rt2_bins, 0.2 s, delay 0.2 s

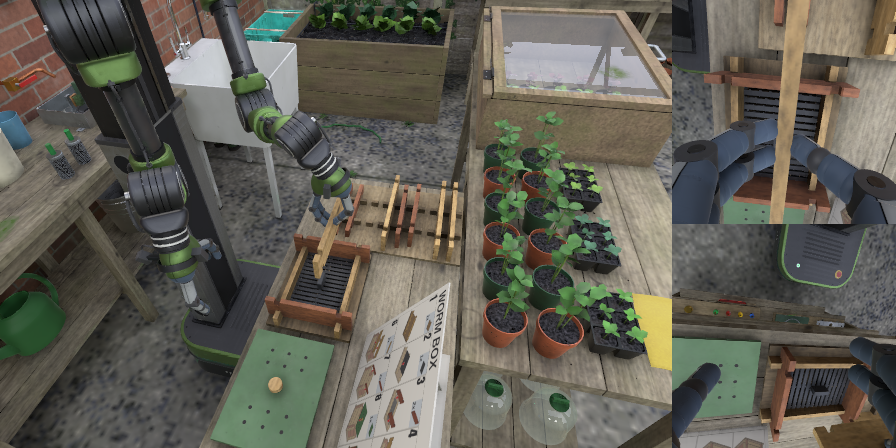R 289 -423 215, 2 28 -96, -26 93 26, 100, tips 0 -59 146, 12 58 147, -12 58 147. L 480 -169 187, -6 0 -100, 100 0 -6, 7, tips 0 12 145, 12 -12 146, -12 -12 146. Base. Camera 697 -822 864, -21 67 -71, 97 26 -4

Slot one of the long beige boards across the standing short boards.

0 128 128 128 128 128 128 52 128 128 128 128 128 128 128 128 128 107 108 118 128 128 128 255 128 128 128 128 128 128 128 128 128 128 128 128
